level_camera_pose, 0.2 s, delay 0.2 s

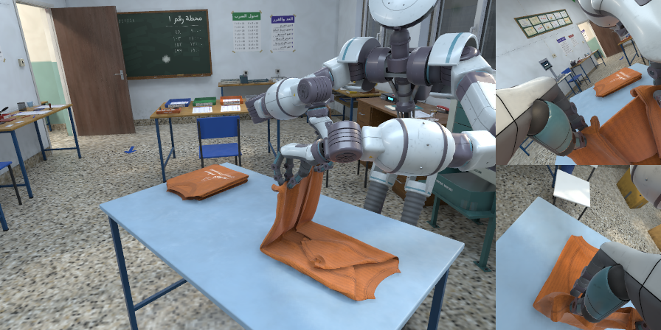R 227 398 1068, -26 92 29, 55 39 -74, 2, tips 20 41 154, 29 63 155, 5 63 154. L 105 399 949, -26 92 29, 71 38 -59, 1, tips 20 -43 154, 32 -61 155, 6 -66 154. Base. Camera 666, -1 34 94, 100 4 0
R557599517474592529555539426002t500500500i500500500m500500500 L526600487474592529571538441001t500500500i500500500m500500500 B500500500

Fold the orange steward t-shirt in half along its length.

R567608506470590533554544428000t503523492i500487495m502494497 L536609476471589534569544443000t504476492i497514495m501506497
